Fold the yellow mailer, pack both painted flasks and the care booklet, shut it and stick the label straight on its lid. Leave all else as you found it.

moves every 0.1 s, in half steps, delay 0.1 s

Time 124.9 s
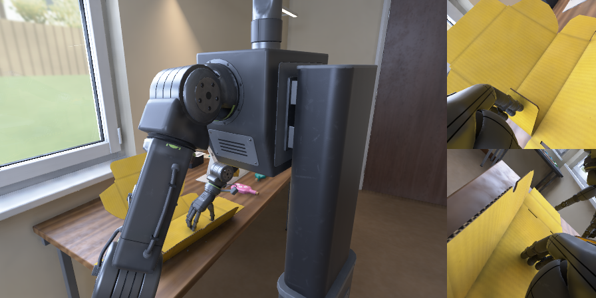C517 R484638459494600503428498431080t512493604i518586605m503585605r489586602l477584588e551551508 L442626437493599513551515415080t513507604i518417606m503414605r490413602l477416588e471585338

L530524516505480505500i500495497
L535516474502508502500i500494497
L537510442500528502500i501494497
L535508428500536500500i501493496
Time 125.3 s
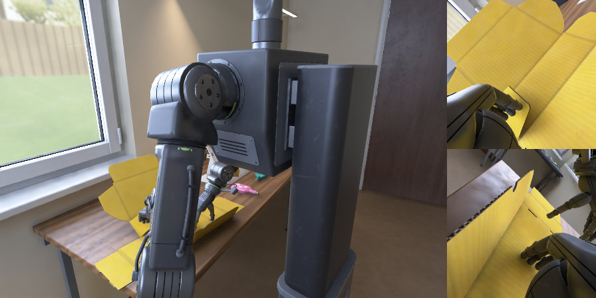C517 R484638459494600503428498431080t513494604i518586605m504586605r489586602l477584588e551551508 L447629437490598514556517419081t513507604i518414605m503414605r490413602l477416588e479587340

Rm500504501 L527504423496538498500i501493496
L515500423495540495500i500497498
L505498422491540495500i500502500
L499498425489538495500i500503501
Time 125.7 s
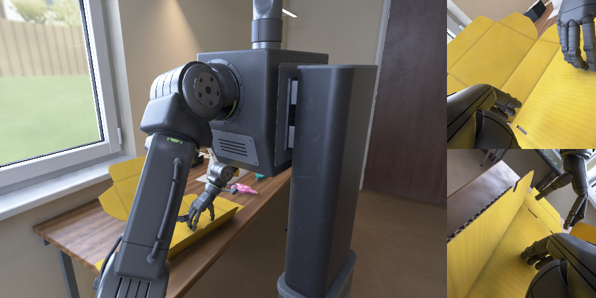C517 R484638459494600503428498431080t512493604i518586605m503586605r489586602l477584588e551551508 L451629423494599514534515407081t513507604i518413605m503414605r490413602l477416588e468576322

L496498447491526495500i500501500
L495498471494514497500
hold
Rm501505500 L498500498
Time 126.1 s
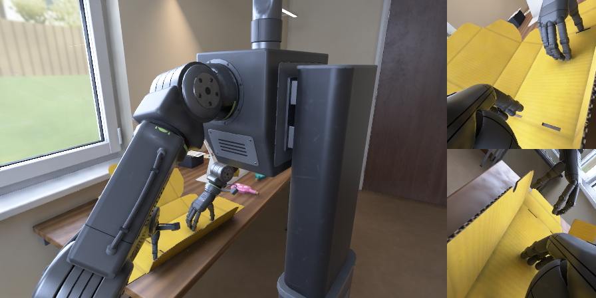C517 R484638459494600503428498431080t512493604i518586605m503586605r489586602l477584588e551551508 L451629416497599510523511403079t513507604i518418606m503414605r490413602l477416588e460569317

Li500497499
hold
Rt501504500
Rt501504501 L492500499500502500500
L461496489496514500500
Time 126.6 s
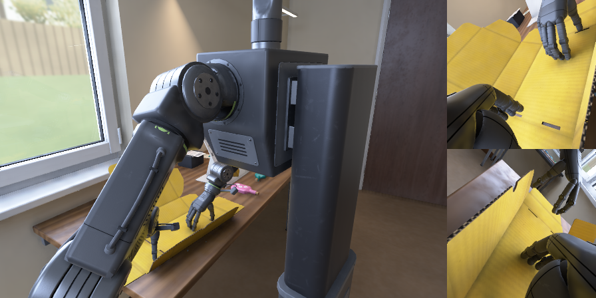C517 R484638459494600503428498431080t513493603i518586605m503586605r489586602l477584588e551551508 L451629416497599510523511403079t513507604i518418606m503414605r490413602l477416588e460569317

L422492479490526499500
L389486483486532498500
L375482498486534496500
L379478520488530499500
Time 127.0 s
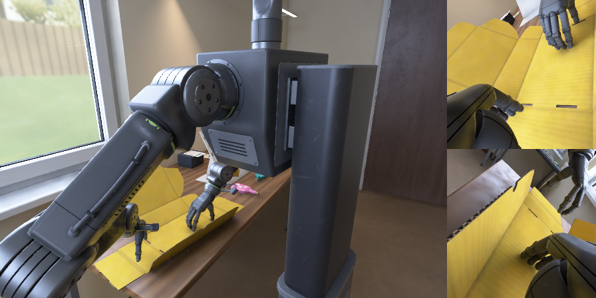C517 R484638459494600503428498431080t513493604i518586605m504585605r489586602l477584588e551551508 L437628414499600504507504400079t513507604i518418606m503414605r490413602l477416588e443558320

Ri500499500m500505501 L393478538492524499500
L428480550496510500500
L467482557500496500500
L512484556504480500500
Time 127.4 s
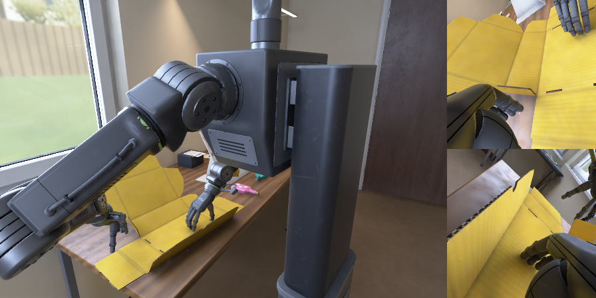C517 R484638459494600503428498431080t513493604i518585605m504585605r489586602l477584588e551551508 L423624421500600501498501400079t513507604i518418606m503414605r490413602l477416588e434556329

L543486549508466501500
L559490543510460501500
L562498537512456501500
L558504537512456503500
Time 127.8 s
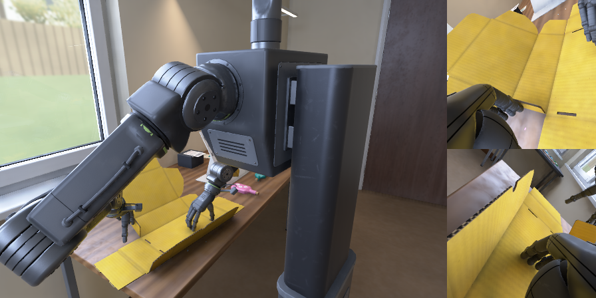C517 R484638459494600503428498431080t513493604i518585605m503585605r489586602l477584588e551551508 L430623429499600505518505402079t513507604i518418606m503414605r490413602l477416588e440564331

Rm500506501 L552510538512454503500i500496499
Rm500506502 L547514542511454505500
L543520545511454505500i500495498
L536528551511456507500
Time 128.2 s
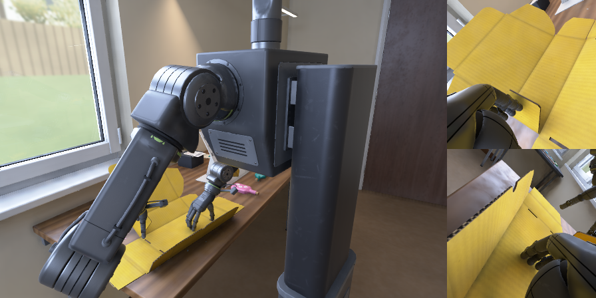C517 R484638459494600503428498431080t513493604i518585605m503585606r489586602l477584588e551551508 L439625436495599511543512411080t513507604i517415606m503414605r490413602l477416588e455577335

Rm500506501 L528536554509458507500i501497498
L516544552505466505500
Rm500506500 L509546545504476502500i501496498
L504536531502486502500i501496497
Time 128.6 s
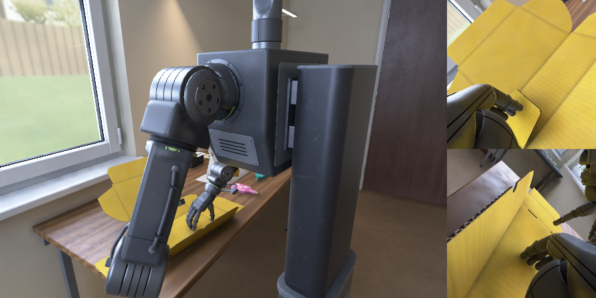C517 R484638459494600503428497431079t513494604i518585605m503586606r489586602l477584588e551551508 L442631444490599514560517422080t513507604i517416606m503414605r490413602l477416588e470586345

L505518511500496502500i501495497
L515500478500508500500i501496497e493492473
L528488447500518500500e481480435
Rm500506500 L539484424500528500500i500499500
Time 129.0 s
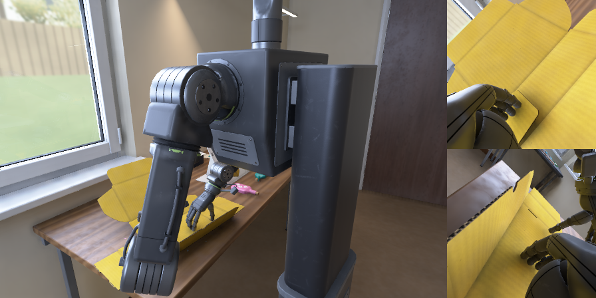C517 R484638459494600503428498431079t513494604i518585605m503586606r489586602l477584588e551551508 L444632443489598514559518421081t513507604i518411603m503414605r490413602l477416588e470586343

L544486415500534500500i500501501
L538488412496538498500i500502502
L529492409495542495500i500503502
L515494407491544495500i499503502
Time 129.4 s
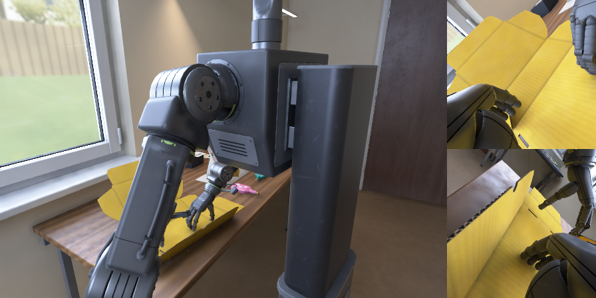C517 R484638459494600503428498431079t512494604i518585605m503586605r489586602l477584588e551551508 L451630429492599515542517411081t513507604i518412604m503414605r490413602l477416588e464578327

L501494407487546494500
L480494409485546494500
L462492411484548496500i500501500
L448492411484548496500
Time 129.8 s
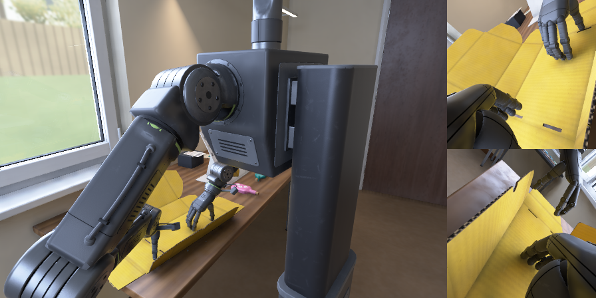C517 R484638459494600503428498431079t512493604i518585605m503586605r489586602l477584588e551551508 L450629413498600509517509402081t513507604i517414605m503414605r490413602l477416588e449561317

L444492411484546496500
L455494406486544496500
L474496398490542499500
Rm500506500 L499500389494540499500
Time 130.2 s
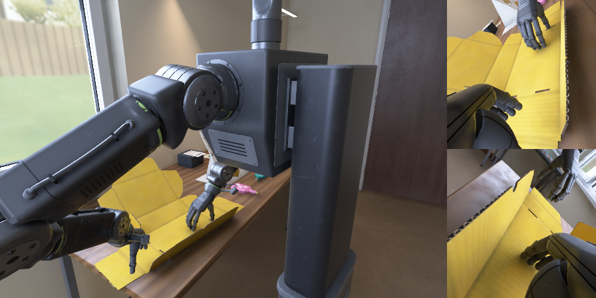C517 R484638459494600503428498431080t513493604i518585605m503586605r489586602l477584588e551551508 L443628398500600501490501400081t513507604i518414605m503414605r490413602l477416588e436542314

L521502386498536500500
L550504395498526500500
L576506418
L589506458
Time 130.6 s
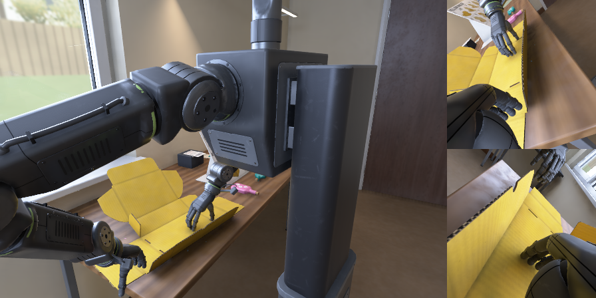C517 R484638459494600503428498431080t513493604i518585605m503585605r489586602l477584588e551551508 L449629380499600500474500403081t513507604i518414605m503414605r490413602l477416588e436531309

L587506500
L555502543
L520500571
L482498586
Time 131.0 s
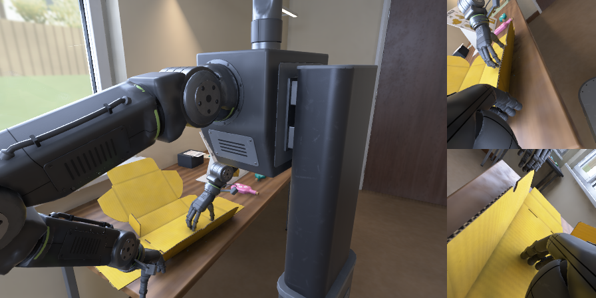C517 R484638458494600503428498431080t512493604i518585605m503586605r489586602l477584588e551551508 L460629384500600500473500404081t513507604i518414605m503414605r490414602l477416588e439537308

L461498594
L458504602r498497499
Rm502507501 L467508607
Rt502505501i500501500 L493508608l506494497
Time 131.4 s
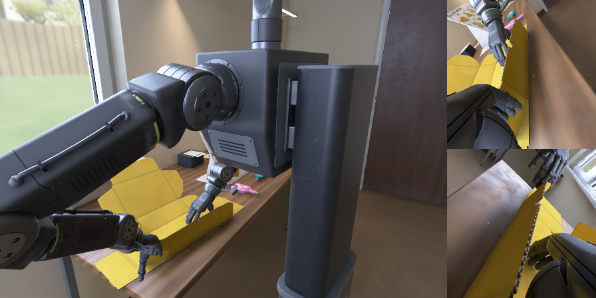C517 R484638458494600503428498431080t512492603i518585605m503585605r489586602l477584588e551551508 L453628399499600502475501403081t513507604i518414605m503414605r490416603l468417588e437545315

Rt502505501 L521504599r499497499l510496498
L545498578r500498499
L560492553l502499500
L569492528
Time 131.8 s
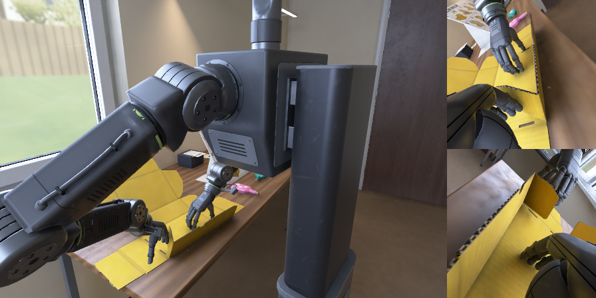C517 R484638459494600503428498431080t513493604i518586605m504586605r489586602l477584588e551551508 L458628413500600500473500404079t513507604i517416606m503414605r489413602l478414587e437556324

L567492514i501497500
L548494504
L520496504i501498500
L478494518500496500500
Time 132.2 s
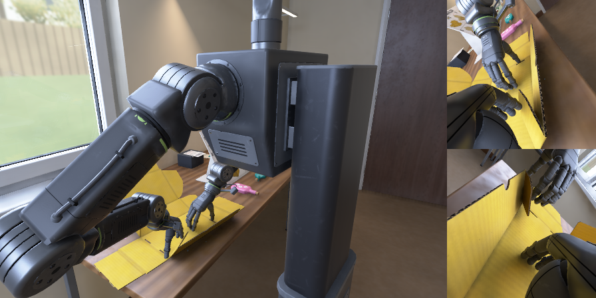C517 R484638459494600503428498431080t513493604i518586605m504586605r489586602l477584588e551551508 L467627414500600500474500404081t513507604i517414605m503414605r489413602l477414587e440560325

L446484532500490500500i501500500
L434464533500478500500
L437444521500468500500
L446434500502460500500i500499500
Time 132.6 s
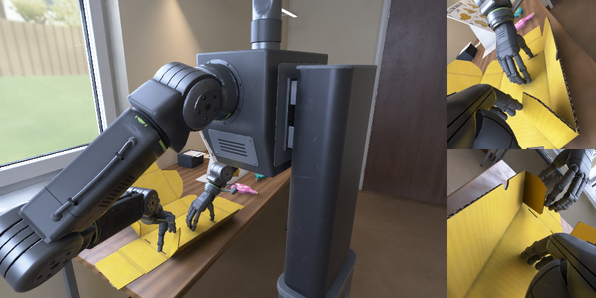C517 R484638459494600503428498431080t513493604i518586605m504586605r489586602l477584588e551551508 L459624419500600499481499402080t513507604i518415606m503414605r489413602l477414587e439560327

L448438478502458502500
L442458447500458502500
Rt500504500 L432480424500460504500
L426496407500462504500
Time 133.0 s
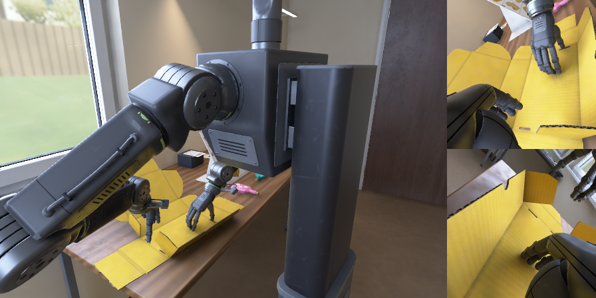C517 R484638459494600503428498431080t513493604i518586605m504586605r489586602l477584588e551551508 L448614413499600500508500400081t513507604i518414605m503414605r489413602l477414587e438551318

L425504403499466506500
L427520401495470505500
Rm500505501 L431538403493476505500
L432554406492480503500
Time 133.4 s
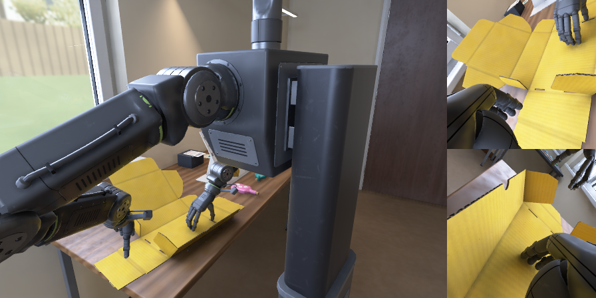C517 R484638459494600503428498431080t513493603i518586605m503587605r489586602l477584588e551551508 L436617396496600498526499403081t513507604i518414605m503414605r489413602l477414587e439538309

L436562410490484503500
L447574421492490503500
L463580437494494503500
Rm500504500 L480564461
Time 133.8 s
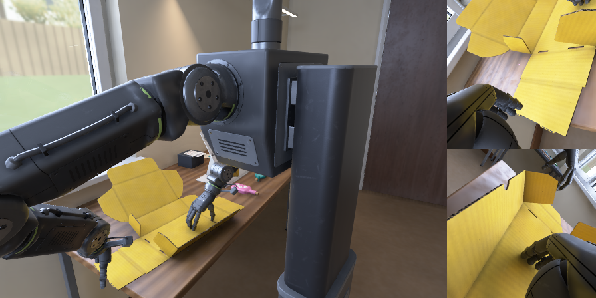C517 R484638459494600503428498431080t512493603i518586605m503586605r489586602l477584588e551551508 L427628383495600494533496406081t513507604i518414605m503414605r489413602l477414587e440535307

Rt501504501 L492536481
Rm501504500
hold
hold
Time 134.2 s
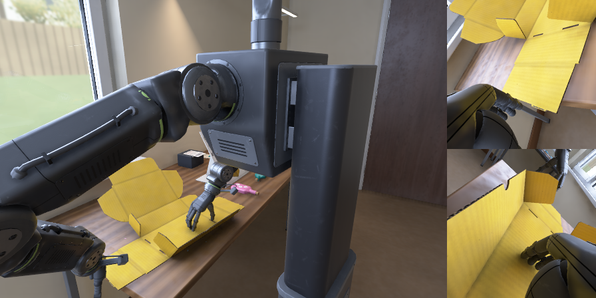C517 R484638459494600503428498431081t513493603i518586605m503586605r489586602l477584588e551551508 L426633380495600493533495406081t513507604i518414605m503414605r489413602l477414587e441538307

Ri500499500 L496510504
Rm501504501 L491522505
L489532507
L491534507500502500500
L500524514
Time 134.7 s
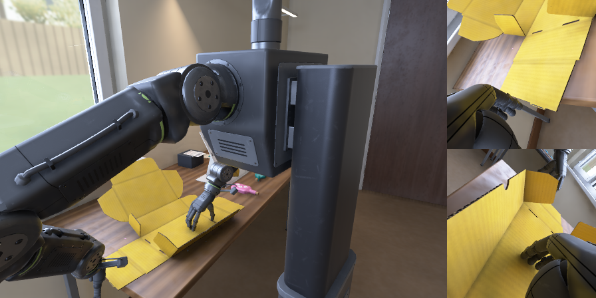C517 R484638459494600503428498431080t513493603i518585605m503586605r489586602l477584588e551551508 L424636381495600493533495406081t513507604i518414605m503414605r489413602l477414587e442542308

L510512521
Rm501504502 L510494519
L506480515500500498500
L505466513507502495500
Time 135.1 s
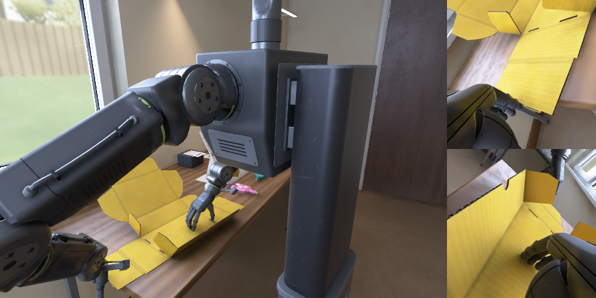C517 R484638459494600503428498431080t513493603i518585605m503586605r489586602l477584588e551551508 L425638383495600493533495406079t513507604i517416606m503414605r489413602l477414587e442544309

L506458515511504491500
L512452519520506486500
L517450526524510483500i503494498
L523454531528518483500i503491498
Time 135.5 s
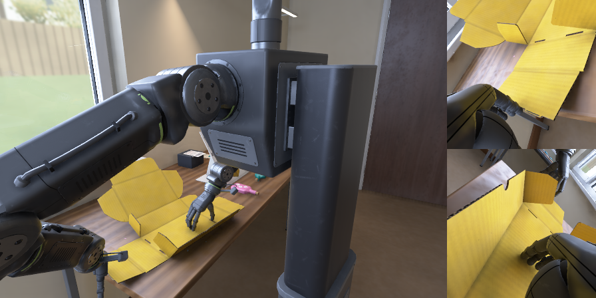C517 R484638459494600503428497431080t513493603i518585605m503585606r489586602l477584588e551551508 L426632385499600498532498405077t513507604i514420607m503414605r489413602l477414587e440539308

L524464535528524485500i504489497
L522476535525530491500i506487497
Rm501505500 L514484532522532499500
L509490529520534502500i505495499
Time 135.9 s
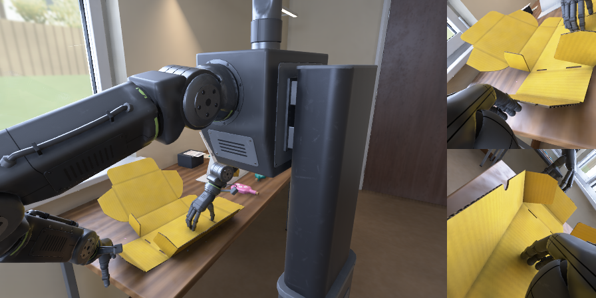C517 R484638459494600503428497431080t513493603i518585605m503586606r489586602l477584588e551551508 L430626391508599514518512402081t513507604i517412604m503414605r489413602l477414587e434533311

L511492529520538504500i504498499
L512496532518542504500i503500500
L514500534518544504500i501500500
L516506538516546504500
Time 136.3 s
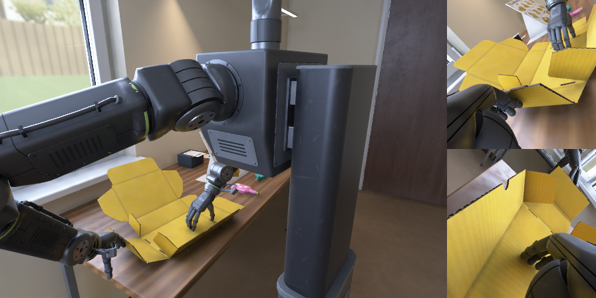C517 R484638459494600503428498431080t513493603i518585605m503586605r489586602l477584588e551551508 L431624397509597524497524403081t513507604i520413605m503414605r489413602l477414587e427530319

L515510540515546506500i500499499
Rm500504501 L513506540513544506500i500498499
L512496538513542506500
L499478524509540505500i500496498e480488536
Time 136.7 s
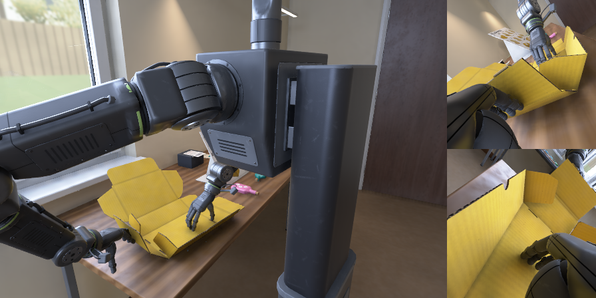C517 R484638459494600503428498431080t513493603i518585605m503586605r489586602l477584588e551551508 L433625403514595530471532410079t513507604i519416606m503414605r489413602l477414587e422532329

L481458504505538505500i499495498e486470515
L475456491502530504500i499495497e494468497
L481470488i499498499
Rt501504500
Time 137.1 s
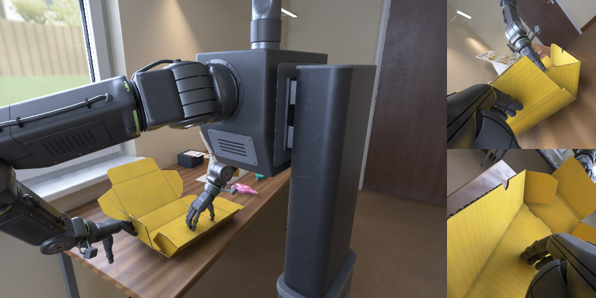C517 R484638459494600503428498431080t513493603i518585605m503586605r489586602l477584588e551551508 L431619404517594530453535419080t513507604i518415606m503415606r489413602l477414587e421528330

hold
Li500498499
Lm501498499
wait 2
Rt502504501m500503502
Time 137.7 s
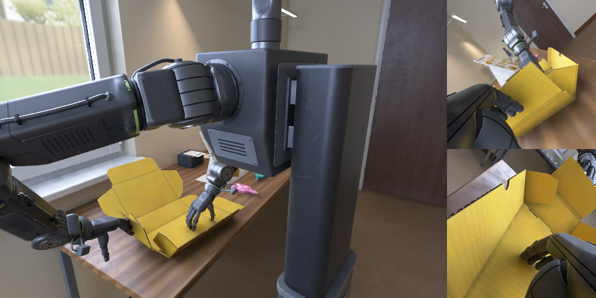C517 R484638459494600503428498431080t513493603i518585605m503586605r489586602l477584588e551551508 L431618404517594529452534419078t513507604i518418606m504415605r489413602l477414587e421527330

L500500500
hold
Lm500498500
Rt502504501
L507498509502502498500
L523496529507504495500e499516510
Rm500503501 L539494547511506493500m499499500e498526518
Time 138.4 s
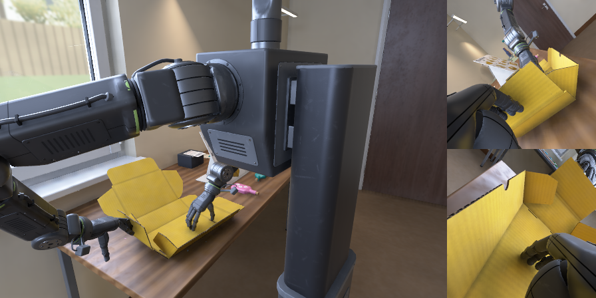C517 R484638459494600503428497431080t513493603i518585605m503586606r489586602l477584588e551551508 L432618405519593530451536420079t513507604i518418606m504414605r489413602l477414587e421528331

L548496558513506491500
L551500562513508491500
Rm500503500 L549504562513508491500
Rt502504501 L547510560511508493500i500496499
